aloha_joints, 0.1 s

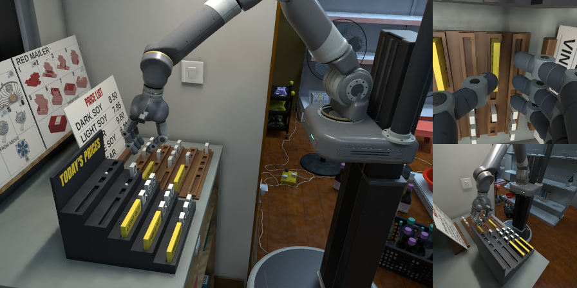R joints -10 35 -1 94 -16 46 8, 692 87 1009, 20 -3 -98, 97 -13 20, 17, tips 0 -21 176, 30 18 178, 0 20 178, -30 19 178. Torso joints 822. Base. Camera 478 1088 1541, -1 -89 -46, -100 -1 4
[-0.179, 0.620, -0.020, 1.643, -0.287, 0.803, 0.144, 0.11, 0.000, -0.021, 0.176, 0.030, 0.018, 0.178, 0.000, 0.020, 0.178, -0.030, 0.019, 0.178, 0.822, 0.000, 0.000, 0.000]

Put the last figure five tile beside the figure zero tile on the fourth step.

[-0.091, 0.621, -0.012, 1.685, -0.262, 0.757, 0.074, 0.11, 0.000, -0.021, 0.176, 0.030, 0.019, 0.178, 0.000, 0.020, 0.178, -0.030, 0.019, 0.178, 0.822, 0.000, 0.000, 0.000]
